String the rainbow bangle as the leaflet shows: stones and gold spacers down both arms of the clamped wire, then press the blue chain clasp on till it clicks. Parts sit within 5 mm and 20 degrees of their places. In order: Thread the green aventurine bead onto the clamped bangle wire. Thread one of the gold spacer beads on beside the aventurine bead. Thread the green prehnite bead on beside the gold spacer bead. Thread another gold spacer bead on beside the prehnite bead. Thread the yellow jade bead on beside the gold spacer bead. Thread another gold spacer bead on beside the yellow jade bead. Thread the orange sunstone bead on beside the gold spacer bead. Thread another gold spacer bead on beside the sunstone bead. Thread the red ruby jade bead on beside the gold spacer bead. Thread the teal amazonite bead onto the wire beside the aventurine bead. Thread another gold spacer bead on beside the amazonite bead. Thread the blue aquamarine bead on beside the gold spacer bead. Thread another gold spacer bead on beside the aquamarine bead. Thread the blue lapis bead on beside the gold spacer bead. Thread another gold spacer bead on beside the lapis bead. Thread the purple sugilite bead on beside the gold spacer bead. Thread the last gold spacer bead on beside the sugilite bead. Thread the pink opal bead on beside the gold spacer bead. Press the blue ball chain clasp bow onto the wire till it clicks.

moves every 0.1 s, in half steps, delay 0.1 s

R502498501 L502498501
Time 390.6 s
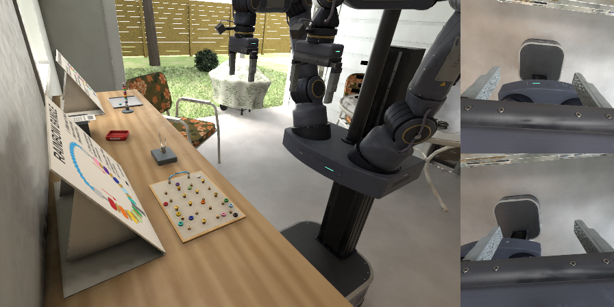C527 R512543480500600500447500585110e565479538 L555540416500600500447500585110e632477407

B504502500
B513509500
B526517500
B536523500
B543528500
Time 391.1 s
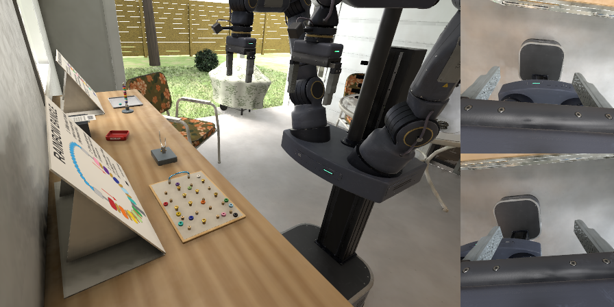C527 R507543469500600500447500585110e560479527 L550540405500600500447500585110e627477397

B547531500
B545529500
L505498504 B542527500
B531520500
R506498507 B521513500
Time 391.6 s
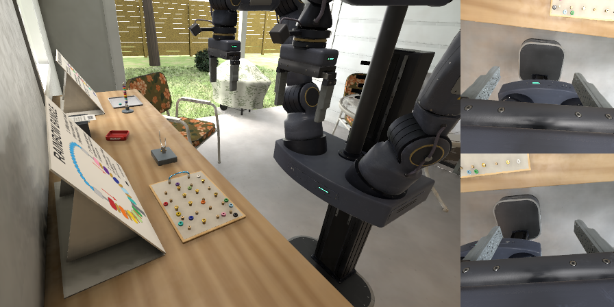C527 R495543444500600500447500585110e549479502 L538540380500600500447500585110e616477372

hold
hold
hold
hold
hold
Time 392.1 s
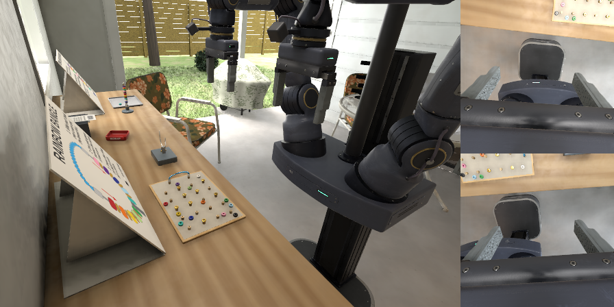C527 R495543443500600500447500585110e548479500 L537539379500600500447500585110e615477370

hold
hold
R503500499 L504498500
R499506485 L516500487
R496514466 L529500468
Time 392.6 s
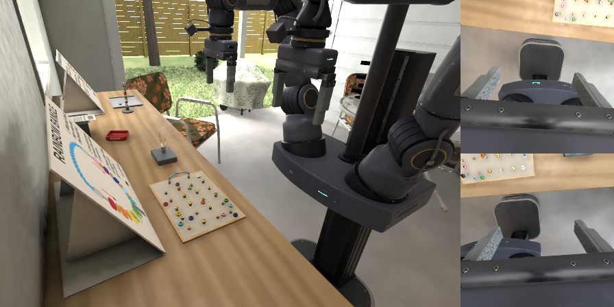C527 R494544441500600500447500585110e546479499 L538540377500600500447500585110e616477369

R493522446 L545498449
R491530430 L561498438
R488536420 L568498430
R487540422 L569498426
R487546422 L568498430
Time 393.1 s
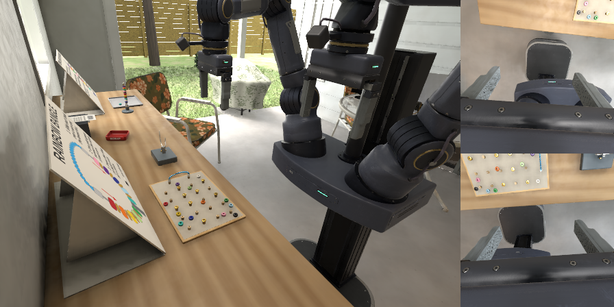C527 R490552423500600500447500585110e532482488 L553540360500600500447500585110e631479367

R487550422 L564500435
R488552427 L550500449
R486554430 L536498462
R489558440 L524498477
R493558452 L516498487
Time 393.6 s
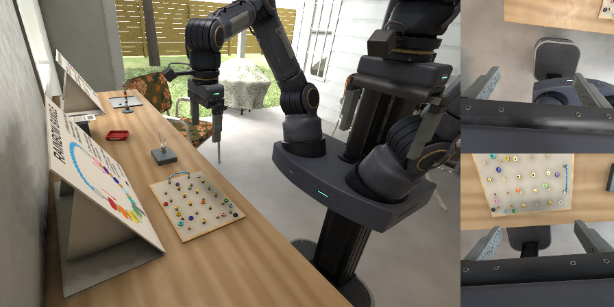C527 R487568402500600500447500585110e519489471 L565540347500600500447500585110e641480368

R495552468 L508498495
R498542482
R498528493
R500518500
R501508503
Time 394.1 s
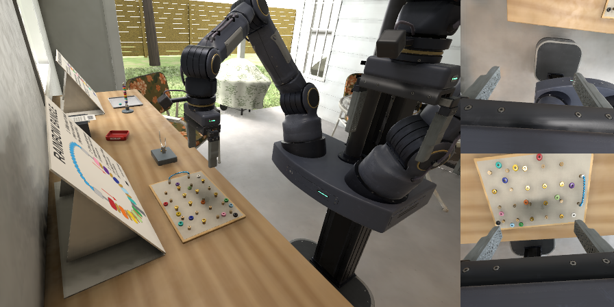C527 R486578397500600500447500585110e515493465 L566540346500600500447500585110e641480369

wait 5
R501498503 L503498503
hold
hold
hold
R511508500500486500460
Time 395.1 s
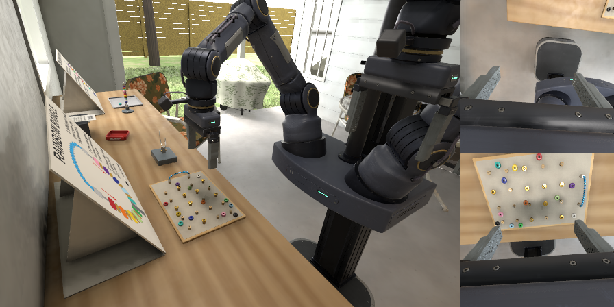C527 R486579397500600500447500585110e515493465 L566540346500600500447500585110e641480369

R522522498500470500460
R532536495500466500460
R541546494500466500500
R543552493500466500460
R545556494500466500460
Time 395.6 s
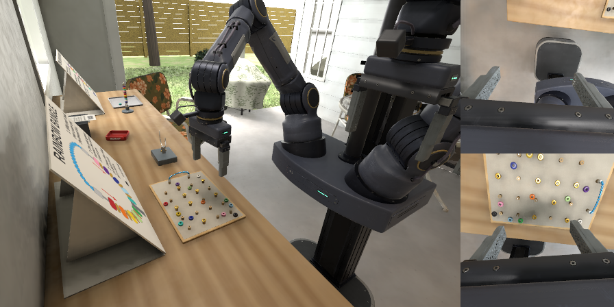C527 R493588396500600500426500567083e513495462 L566540346500600500447500585110e641480369

R543556495498466499460
R536550495498466499460e482520485
R529542498500468500469e482520486
R520534499500468500500
R513522499500466500500
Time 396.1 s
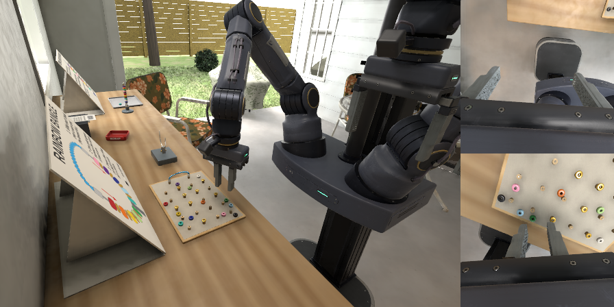C527 R503602394500600500408500540019e509499458 L566540346500600500447500585110e641480369

R506512500500468500500
R504506501500480500500
R501502503
hold
hold
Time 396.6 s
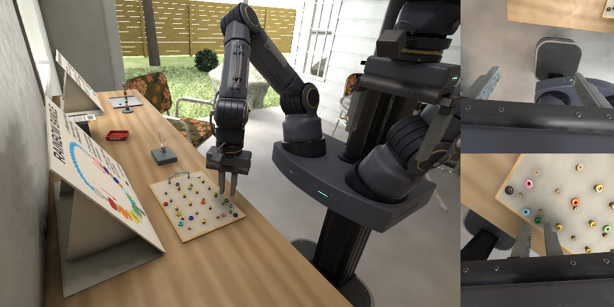C527 R504605394500600501402500522019e508501457 L566540346500600500447500585110e641480369

R500510500497494501500
R500522500497490501500
R499524502500492500500
R499520502
R500512500
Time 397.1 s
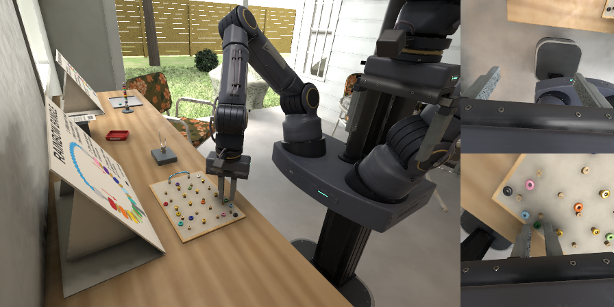C527 R503609394500600500401500517019e507502456 L566540346500600500447500585110e641480369

R502508501
hold
R501500503
R501498503500500500481
hold
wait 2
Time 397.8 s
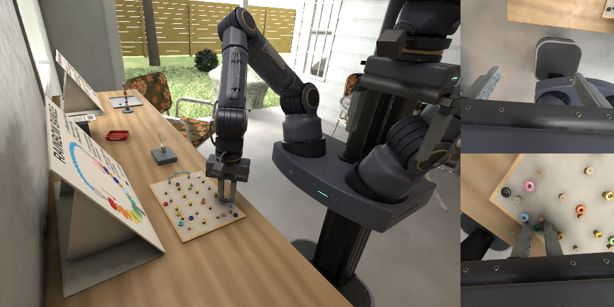C527 R504611394500600500401500517019e506503455 L566540346500600500447500585110e641480369

hold
hold
hold
hold
R501482503
R499464504500502500500
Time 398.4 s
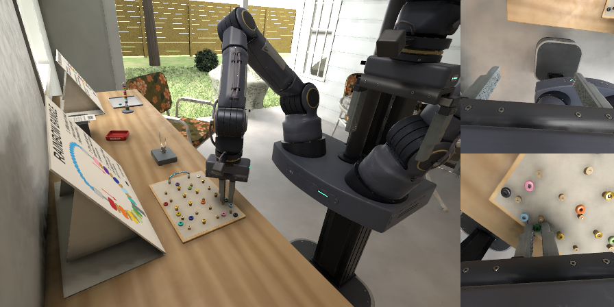C527 R503609394500600500401500517012e507503456 L566540346500600500447500585110e641480369

R489448513500510500500
R475440525500520500500
R457440544500526500500
R443446557500528500500
R435454567500530500500
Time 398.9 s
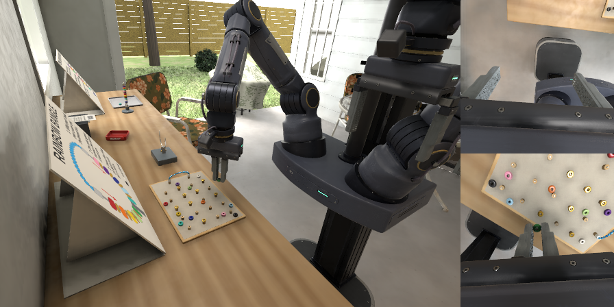C527 R496596401500600500405500532012e510497465 L566540346500600500447500585110e641480369

R433462568500530500500
R429468571500530500500
R431472572500530500500
R429476573500530500500e502500539
R427478572502530501500e498504533
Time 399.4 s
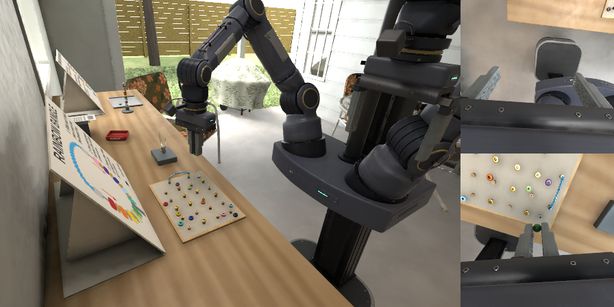C527 R475586422500600499420501560012e514493481 L566540346500600500447500585110e641480369

R427482572502530501500
R430486569500530500500
R434490566500528500500
R439494564502526501500
R452500552501520503500
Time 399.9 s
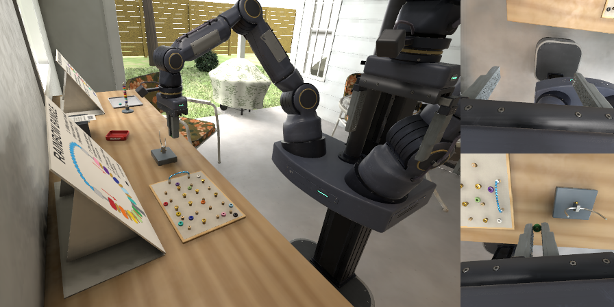C527 R456583440501600500439500579012e512495487 L566540346500600500447500585110e641480369

R463502539499516502500
R478506524500510500500
R489508513500506500500
hold
R502500501
